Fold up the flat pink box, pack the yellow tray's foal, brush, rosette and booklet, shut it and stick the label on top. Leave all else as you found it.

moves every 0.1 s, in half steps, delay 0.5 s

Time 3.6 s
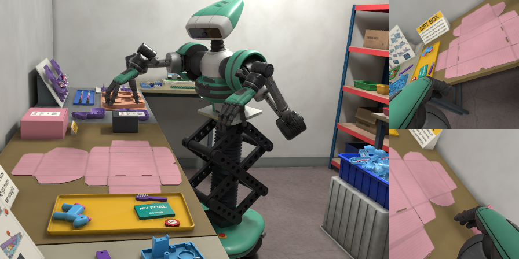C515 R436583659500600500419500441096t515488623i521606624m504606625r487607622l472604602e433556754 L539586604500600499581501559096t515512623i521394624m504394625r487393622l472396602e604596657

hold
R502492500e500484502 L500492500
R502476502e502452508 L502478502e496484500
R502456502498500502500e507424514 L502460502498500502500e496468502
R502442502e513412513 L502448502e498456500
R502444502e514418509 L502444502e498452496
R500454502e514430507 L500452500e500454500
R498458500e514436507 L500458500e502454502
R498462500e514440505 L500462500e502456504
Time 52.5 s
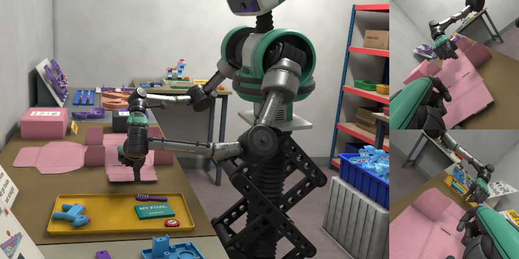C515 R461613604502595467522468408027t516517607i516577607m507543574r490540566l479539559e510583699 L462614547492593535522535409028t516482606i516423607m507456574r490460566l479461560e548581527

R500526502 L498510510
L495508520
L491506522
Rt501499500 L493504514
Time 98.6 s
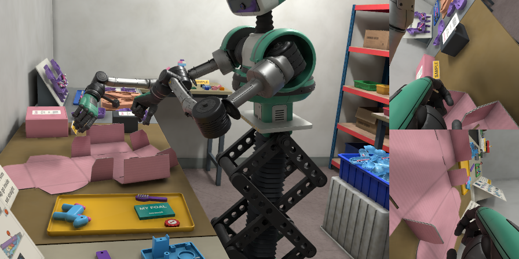C515 R403601603444577468550500413013t517527606i518566608m507544574r490540566l479539560e488561678 L454597630465591479550500413014t517474607i517433607m506457574r490460566l479461560e517567543

R504522500 L504522500
R506544500 L506544500
R506552500 L506552500
R502542500 L502544500
R500526500 L502526500
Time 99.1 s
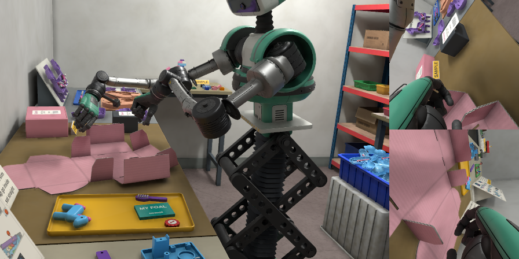C515 R404600603444577468550500413013t517527606i518566608m507544574r490540566l479539560e488562679 L454597630465591479550500413014t517474607i517433607m506457574r490460566l479461560e517567543

hold
R502500500
hold
L500500500
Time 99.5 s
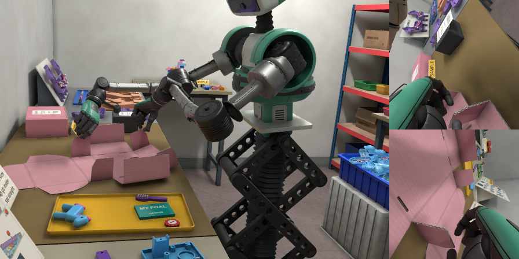C515 R404607603444577468550500413013t517527606i518566608m507544574r490540566l479539560e489564678 L455605630465591479550500413014t517474607i517433607m506457574r490460566l479461560e519570543

Rt500503500i500497500 Lt500497500i500502501
Rt500505500i500495500 Lt500495500i500505501
Li500505500
Ri500495500 Li501506500
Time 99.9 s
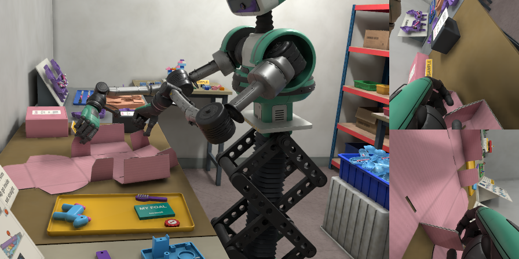C515 R404611603444577468550500413013t517527606i518566608m507544574r490540566l479539560e489564677 L455608630465591479550500413014t517474607i517433607m506457574r490460566l479461560e520571543

Rt500502500i500495500 Lt500498500i501506500
Rt500502500i500495500 Li501505500
Rt500503500i500495500 Lt500498500i500506500
Rt500503500i500495500 Lt500497500i500506500
Rt501503500i501495500 Lt500496499i501506499
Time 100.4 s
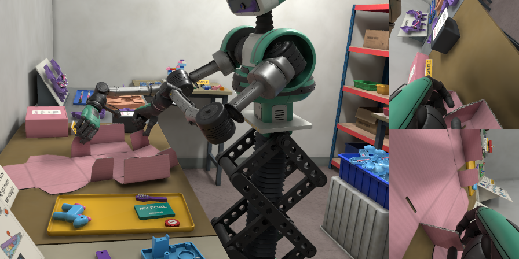C515 R404611603444577468550500413007t517531606i518562608m507544574r490540566l479539560e489564677 L455608630465591479550500413008t517470607i518437608m506457574r490460566l479461560e520571543

Rt500503500 Lt500496499
Rt500503500 Lt500496500
Rt500501498i500497498r500500499 Lt500498499i500503498
Rt501508495i502491494m500500498r500500497l500500498 Lt501493495i502509494m500500497r500500497l500500498
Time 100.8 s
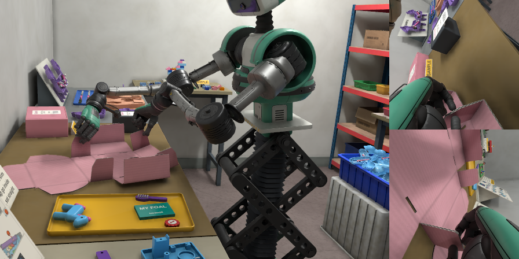C515 R404611603444577468550500413001t517534607i518557608m507544574r490540566l479539560e489564677 L455608630465591479550500413003t517467607i519443608m506457574r490460566l479461560e520571543

Rt502513491i503486490m500500497l500500497 L500500500500502500500t502487491i503514490l501500497
R500498502500502500500t502515490i503485489m500500497r500500497 L502498500t502485490i503515489m500500497r500500497
R504496508500506500500t502516490i503484489m500500497r500500497l501501497 L510496500500504500500t502484490i503515489m500500497r500500497l501499497
R509496518500510500500t502516491m500500497r500500497 L518494499500510500500m500500497
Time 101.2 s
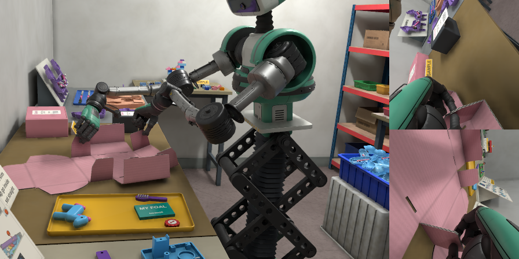C515 R404611603444577468550500413000t517537607i519553609m507544574r490540566l479539560e489564677 L455608630465591479550500413000t517464607i519448608m507457574r490460566l479461560e520571543

R515496529500516500500m500500497r500500497l501501498 L530496499500518500500t502484491m500500497r500500497l500500498
R520494535500520500500t502516490m500500497r500501497l500500498 L536496498500520500500m500500497r500500497l500500498
R513498521
R502502502500500500500i503485488m500500497r500501497l500500498 L502500500500500500500i503516488m500500497r499499497l500499498
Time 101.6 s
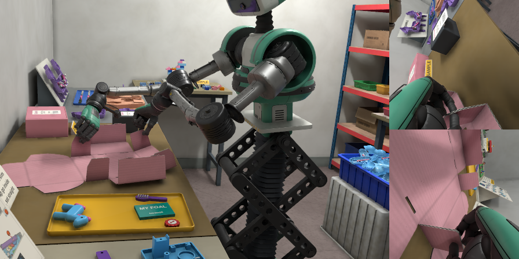C515 R404611603444577468549500413000t518537606i519551608m507544571r490540563l479539557e490565677 L455608630465591480549500413000t518463606i519449607m507456571r490460563l479461557e520571543

R491504488500492500500 L486502503500492500500
R487502483500490500500 L480502501500488500500
R489502478500488500500m500501498r500501499l500501499 L480502501500488498500m500499498r500499499l500499499e491498512
R491500480500488500500 L482502501500488500500e490496510
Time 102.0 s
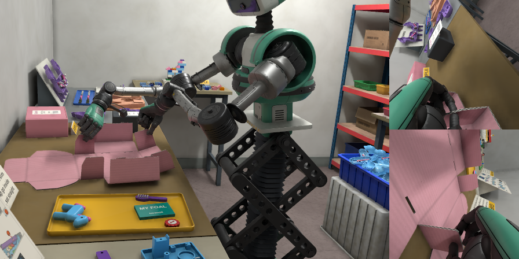C515 R407610609441577475540500408000t518537606i520551608m507544567r490540560l479540554e493570687 L460607630462591484539500408000t517463606i520449608m507456567r491460560l479460554e522570539

R495500488 L488500501e494498508
R498500496r500502499l500501499 Lt503484490r500498499
hold
hold
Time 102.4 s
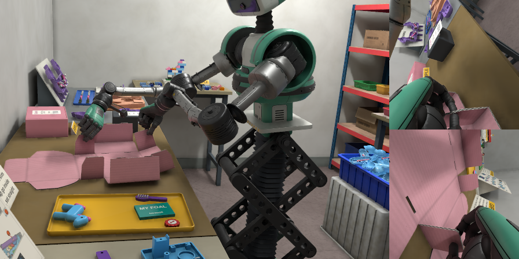C515 R406611608442577473542500409000t518537606i519551608m507544564r490541557l478540552e493569685 L458608630463591483542500409000t517463606i520449608m507456564r490459557l478459552e521571540

R504498510500512500500 L510498498500512500500
R511498518500524500500 L520496495500524500500
R519496527502526498500 L524492495500524500500
R525496531502520496500 L524492497500520500500
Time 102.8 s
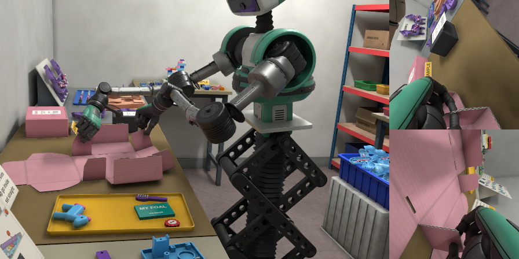C515 R405611605443577470547500412000t518537606i519551608m507545563r490542556l478541552e491566680 L456608630464591481547500412000t517463606i520449608m507455563r490458556l478458551e520570541

R530498533502518496500e521512555 L520492497500518502500
R530500533502518494500 L514494493498518504500
R527500531502516490500 L504496494498516504500
R523500527501514488500 L494500494498514504500
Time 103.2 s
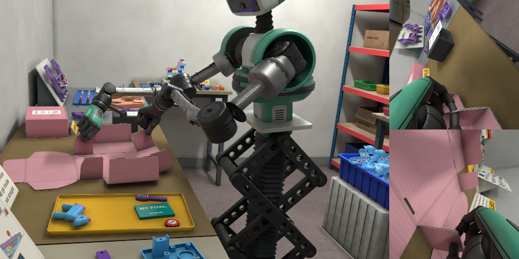C515 R406611607441577476537500407000t518537606i519551608m507545563r490543556l478542551e493569684 L458607629462591485537500407000t517463606i520449608m507455563r490457556l478458551e521569539

R517500521503510488500 L480504493498510504500
R513502513503506486500 L468508492498506504500
R506504508503502484500 L459516490498502504500
R502504502503500484500 L455524490498500506500
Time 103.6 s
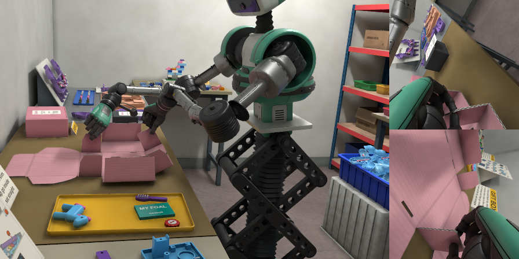C515 R412611615441580486524500403000t518537606i519551608m507545563r490543556l478542551e497572695 L462606629459591490524500403000t518463606i520449608m507455563r490457556l478458551e522568535

R500506500503500486500 L455532490
R500504498503500486500 L459536490498498504500
R500500498501500488500 L470538491498498504500
R500498500502500490500 L478532495498500506500
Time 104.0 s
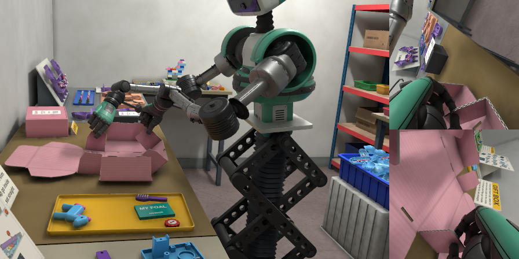C515 R415610619447585491517500402000t517537606i519551608m507545563r490543556l478542551e498572699 L458606628456589492517500401000t518463606i520449608m507455563r490457556l478458551e521566533

L488524497
hold
hold
hold
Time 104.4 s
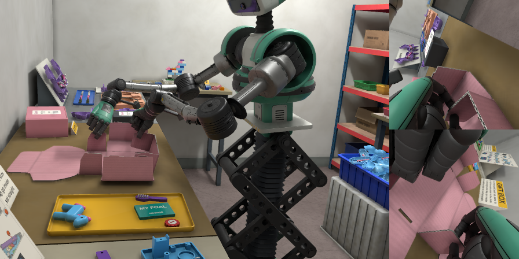C515 R416611619457590493517500401000t517537606i519551608m507545563r490543556l478542551e496570696 L450611626453588492518500402000t517463605i520450608m507455563r490457556l478458551e520566535

R510490502502500492500
R522482503503500484500
R532480505503500478500
R540482506503500476500
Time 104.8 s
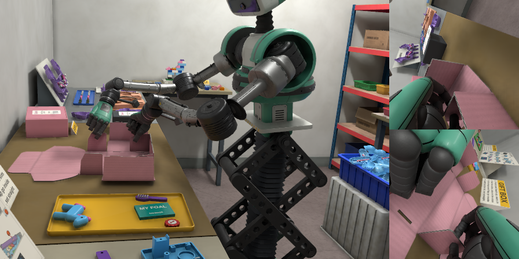C515 R416611619460591493517500401000t517537606i519551608m507545563r490543556l478542551e495569695 L447613626451587492517500401000t517463606i520450608m507455563r490457556l478458551e520567536

R546488508505500478500
R551496510505498480500
R551506510503498482500 L496506496496498508500
R546510508501500488500 L498502496497498514500
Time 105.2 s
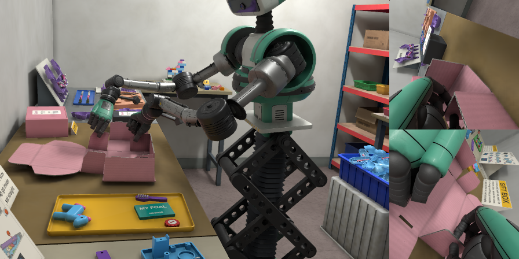C515 R419609619466594494517500401000t517538606i519551608m507545563r490543556l478542551e494568695 L448613626451587492517501401000t517463606i520450608m507455563r490457556l478458551e520567536

R540514506 L510490498497500518500
R536516506500500500500 L520478501495500520500
R532520505500500504500 L528470505495500522500
R530524507500500506500 L532474505495498522500
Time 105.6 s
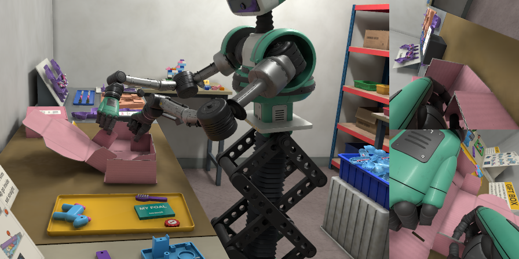C515 R428608621480598497518500402000t517538606i519551608m507545563r490543556l478542551e495568697 L448613626450586492517501401000t517463605i520450608m507455563r490457556l478458551e520567536

R528528505500500508500 L528480505497498520500
R524530505500500508500 L524488505499500514500
R518530505500500506500 L518492503
R514530505500498502500 L510496502
